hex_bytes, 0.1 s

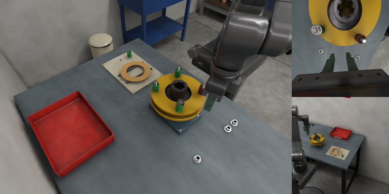R 189 425 334, 1 100 0, 54 0 84, 31. Base. Camera 581, -1 77 64, 100 1 0

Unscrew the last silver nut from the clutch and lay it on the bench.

8B57437728037FBA54B7B800800800
